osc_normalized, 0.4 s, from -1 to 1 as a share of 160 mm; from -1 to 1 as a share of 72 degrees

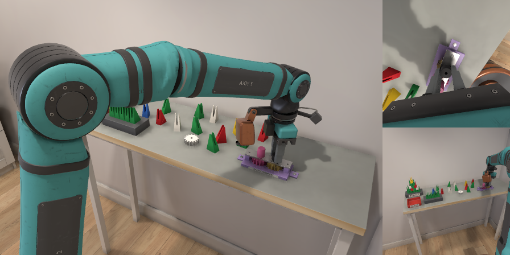R 732 -49 51, 0 0 -100, -58 -81 0, 24. Camera 84 -456 587, 54 66 -52, 77 -63 -1

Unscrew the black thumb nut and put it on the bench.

[0.001, 0.000, 0.000, 0.000, 0.001, 0.159, 0.77]
